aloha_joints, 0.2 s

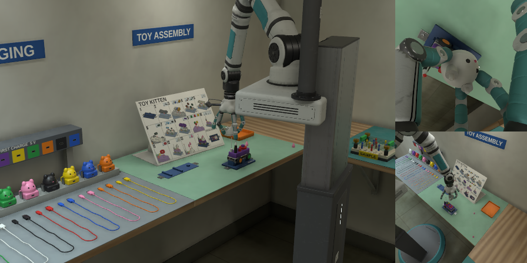R joints 40 47 115 0 18 82, 405 -285 145, 0 0 -100, -53 -85 0, 43, tips 0 -31 145, 89 -29 145, 16 23 146, -17 23 146, -90 -29 145. Torso joints 871. Base. Camera -467 1634 811, 45 -84 -30, -88 -48 0
[0.692, 0.821, 2.007, -0.002, 0.314, 1.439, 0.27, 0.000, -0.031, 0.145, 0.089, -0.029, 0.145, 0.016, 0.023, 0.146, -0.017, 0.023, 0.146, -0.090, -0.029, 0.145, 0.871, 0.000, 0.000, 0.000]

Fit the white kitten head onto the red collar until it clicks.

[0.724, 0.820, 2.022, 0.000, 0.301, 1.754, 0.18, 0.000, -0.007, 0.133, 0.089, -0.029, 0.145, 0.002, 0.004, 0.134, -0.004, 0.005, 0.135, -0.089, -0.029, 0.145, 0.871, 0.000, 0.000, 0.000]
